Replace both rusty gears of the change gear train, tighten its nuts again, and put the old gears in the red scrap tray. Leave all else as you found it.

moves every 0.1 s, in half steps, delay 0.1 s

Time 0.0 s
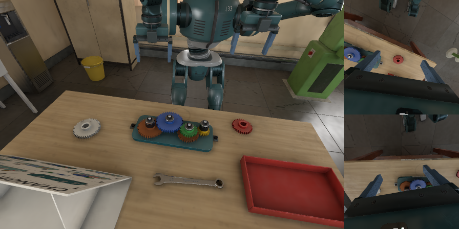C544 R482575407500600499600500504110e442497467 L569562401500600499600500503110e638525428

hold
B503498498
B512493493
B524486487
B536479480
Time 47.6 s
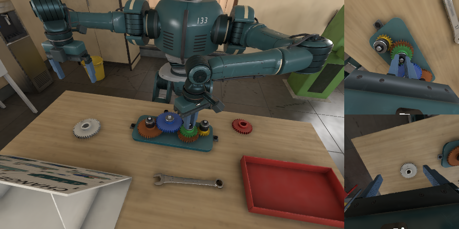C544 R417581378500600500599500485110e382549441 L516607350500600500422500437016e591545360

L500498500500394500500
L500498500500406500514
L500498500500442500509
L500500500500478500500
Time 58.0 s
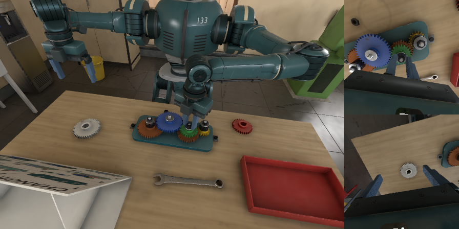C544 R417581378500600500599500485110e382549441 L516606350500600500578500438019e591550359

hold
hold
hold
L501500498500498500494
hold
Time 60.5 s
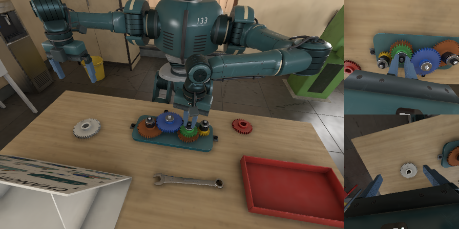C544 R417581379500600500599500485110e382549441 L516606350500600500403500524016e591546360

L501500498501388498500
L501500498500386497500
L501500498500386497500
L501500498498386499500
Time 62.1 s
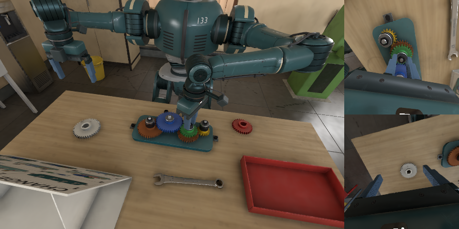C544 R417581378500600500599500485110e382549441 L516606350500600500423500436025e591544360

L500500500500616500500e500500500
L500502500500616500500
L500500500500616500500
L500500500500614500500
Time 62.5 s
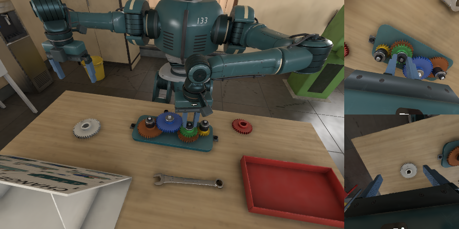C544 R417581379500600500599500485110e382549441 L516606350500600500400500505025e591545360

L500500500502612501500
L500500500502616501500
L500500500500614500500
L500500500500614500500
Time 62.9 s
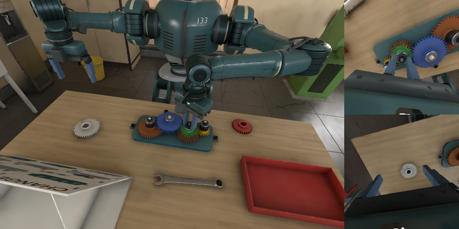C544 R417581378500600500599500485110e382549441 L516606350500600500436500577025e591547360

L500500500502614501500e500500500
L500500500502614501500
L500500500499614502500
L500500500500614500500
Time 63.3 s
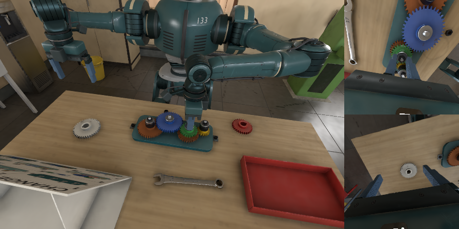C544 R417581378500600500599500485110e382549441 L516606350500600500524500597025e591548360

L500500500500614500500
L500500500502614501500
L500500500502612501500
L500500500500614500500e500498500
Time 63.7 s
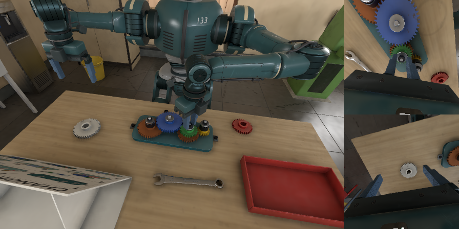C544 R417581378500600500599500485110e382549441 L516606350500600500588500547025e591549359

L500500500500614500500
L500500500500614500500
L500502500500612500500
L500500500500592500500
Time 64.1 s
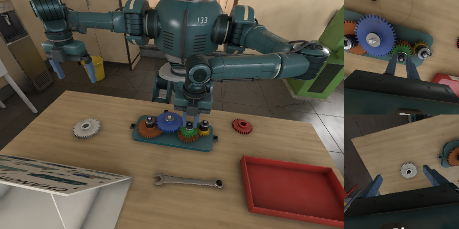C544 R417581378500600500599500485110e382549441 L516606350500600500597500476025e591549359

L500500500500570500500
L500500500500538500500
L500500500500514500500
hold
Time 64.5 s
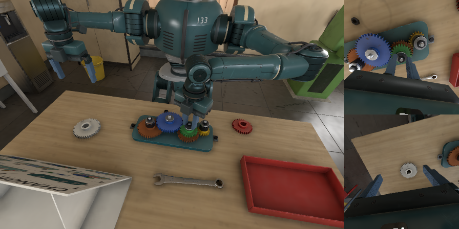C544 R417581378500600500599500485110e382549441 L516606350500600500579500439025e591550359

L500500500500500500486
hold
hold
hold
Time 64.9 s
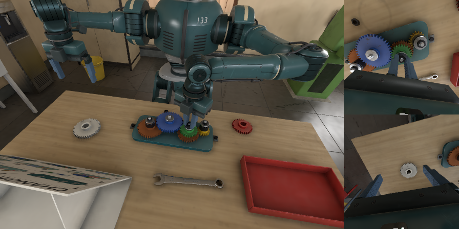C544 R417581379500600500599500485110e382549441 L516606350500600500578500438016e591550359

hold
L501500498500500500494
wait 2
L501500498500452500500
L501500498500406500500e502490501
L501500498500388500500
L501500498500386500500
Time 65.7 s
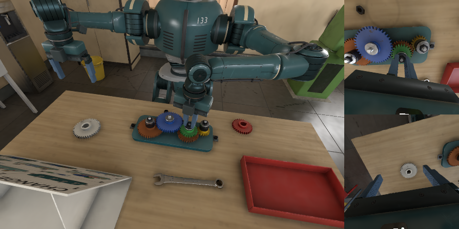C544 R417581379500600500599500485110e382549441 L516606350500600500594500466016e591550359

L501500498500384500500
L501500498500384497500
L501500498500386497500
L501500498498384499500
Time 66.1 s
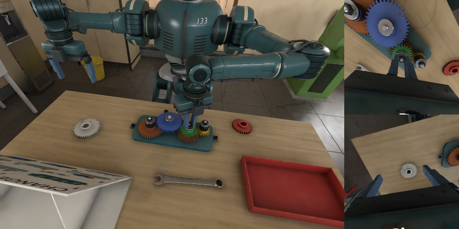C544 R417581379500600500599500485110e382549441 L516606350500600500588500547016e591549360

L501500498500384500500
L501500498500384500500e502488501
L501500498498386499500
L501500498500386497500
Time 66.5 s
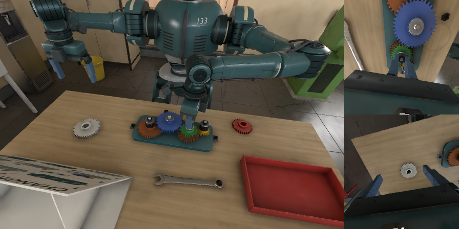C544 R417581379500600500599500485110e382549441 L516606350500600500524500597016e591548360

L501500498500388497500
L501500498498386499500
L501500498498384499500
L501500498498386499500
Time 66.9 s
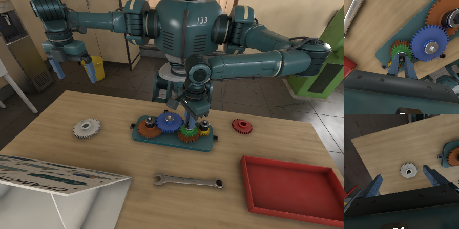C544 R417581379500600500599500485110e382549441 L516606350500600500444500583016e591547360

L501500498498386499500e497490500
L501500498498386499500
L501500498498386499500
L501500498501386498500
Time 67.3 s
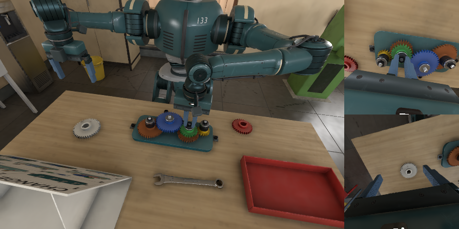C544 R417581379500600500599500485110e382549441 L516606350500600500401500514016e591545360

L501500498501386498500e499484502
L501500498500386497500
L501500498500386497500
L501500498498390499500
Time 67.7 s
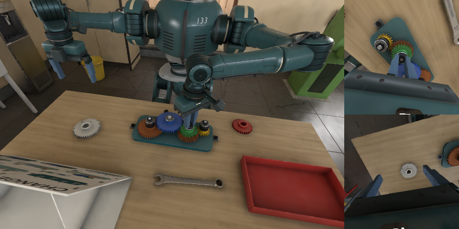C544 R417581379500600500599500485110e382549441 L516606350500600500423500436016e591543360

L501500498498408499500
L501500498500428500514
L501500498500460500508
hold
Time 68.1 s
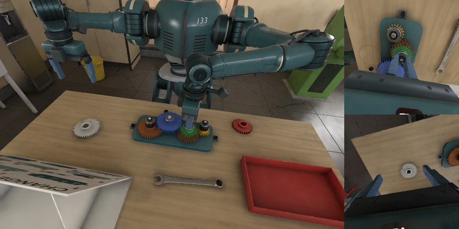C544 R417581378500600500599500485110e382549441 L516606350500600500484500401026e591542360

hold
L499498502500508500500
L500500500500548500500
L500500500500590500500
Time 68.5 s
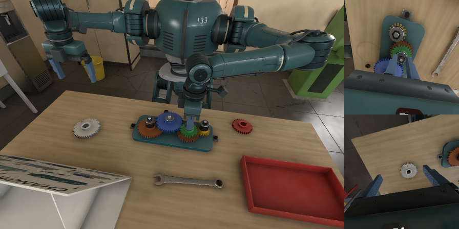C544 R417581378500600500599500485110e382549441 L516606350500600500481500402024e591542360

L500500500500610500500
L500500500500612500500
L500500500500614500500
L500500500500614500500
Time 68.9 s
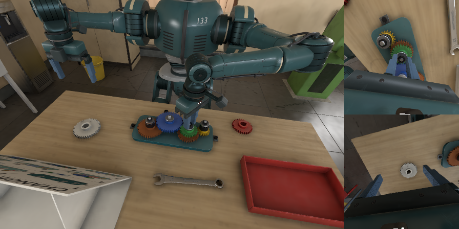C544 R417581378500600500599500485110e382549441 L516606350500600500423500436024e591544360

L500500500500612500500e500500500
L500502500500616500500
L500500500500616500500
L500500500502614501500
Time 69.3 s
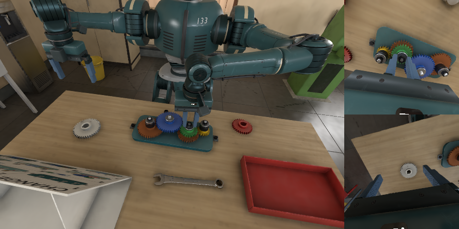C544 R417581379500600500599500485110e382549441 L516606350500600500403501525024e591545360

L500500500502614501500
L500500500500616500500
L500500500500614500500
L500500500502614501500e500500500
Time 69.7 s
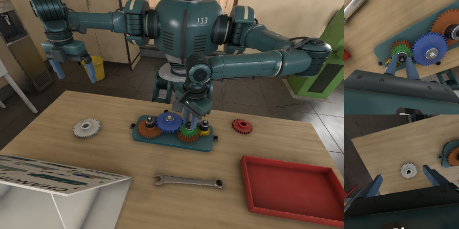C544 R417581378500600500599500485110e382549441 L516606350500600500444500583024e591547360

L500500500502616501500
L500500500500616500500
L500500500500614500500
L500500500502612501500
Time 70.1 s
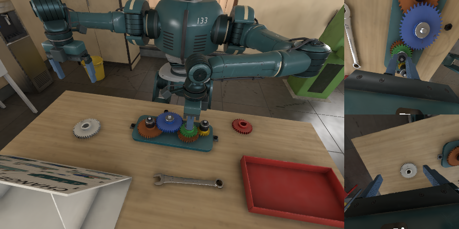C544 R417581378500600500599500485110e382549441 L516606350501600500525500597024e591548360

L500500500502614501500
L500500500500616500500
L500500500500616500500e500498500
L500500500502614501500
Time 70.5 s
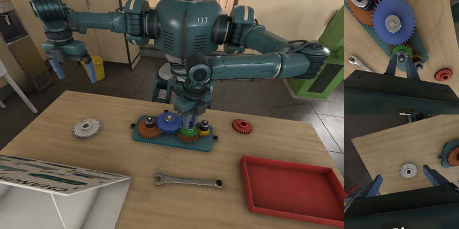C544 R417581378500600500599500485110e382549441 L516606350500600500593500537024e591549359

L500500500502612501500
L500502500500610500500
L500500500500592500500
L500500500500572500500
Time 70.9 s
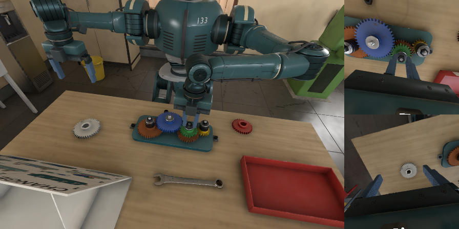C544 R417581378500600500599500485110e382549441 L516606350500600500595500468024e591550359

L500500500500540500500
hold
hold
L500500500500500500487
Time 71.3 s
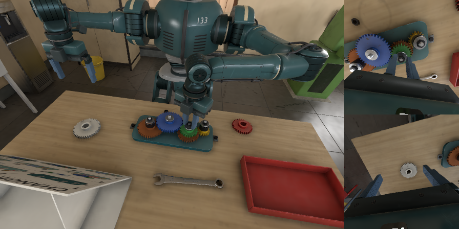C544 R417581378500600500599500485110e382549441 L516606350500600500579500438024e591550359

hold
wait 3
L501500498500500500494
hold
hold
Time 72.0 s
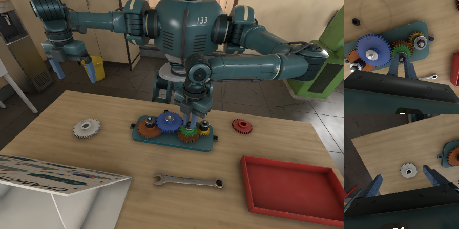C544 R417581379500600500599500485110e382549441 L516606350500600500579500438016e591550359

L501500498500452500500
L501500498500406500500e502488501
L501500498498386499500
L501500498498384499500
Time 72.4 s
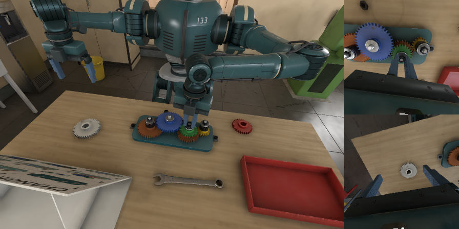C544 R417581379500600500599500485110e382549441 L516606350500600500599500486016e591549359

L501500498498384499500
L501500498500384500500
L501500498500384500500
L501500498498384499500
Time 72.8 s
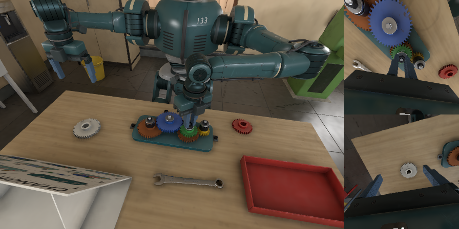C544 R417581379500600500599500485110e382549441 L516606350500600500576500565016e591549360

L501500498500386497500
L501500498498386499500
L501500498498386499500e502488501
L501500498500386500500
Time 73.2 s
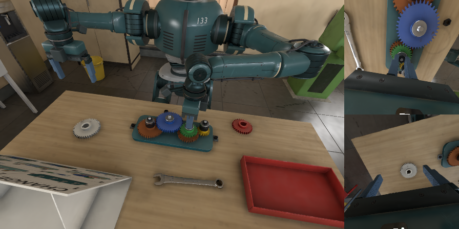C544 R417581379500600500599500485110e382549441 L516606350500600500514500599016e591548360

L501500498500386500500
L501500498498386499500
L501500498500386497500
L501500498501386498500
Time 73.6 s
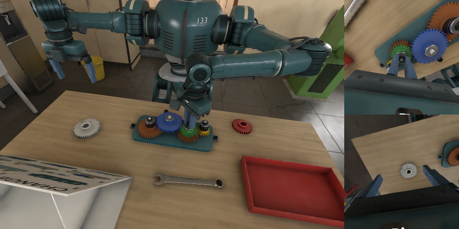C544 R417581379500600500599500485110e382549441 L516606350500600500428500569016e591547360

L501498498498386499500e497490500
L501498498498386499500
L501498498498384499500
L501498498500390500500e499486502
